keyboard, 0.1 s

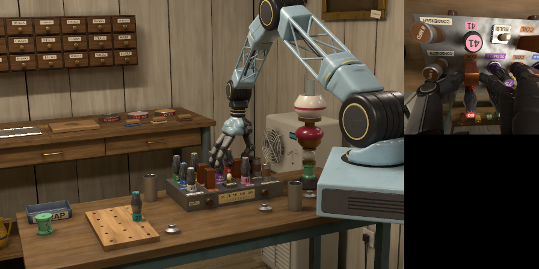R 123 535 1989, -4 100 -2, -93 -5 -36, 26, tips 0 -26 174, 30 95 177, 0 23 177, -30 95 176. Base. Camera 669, -1 21 98, 100 3 0

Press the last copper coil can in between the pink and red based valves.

> f5 x15
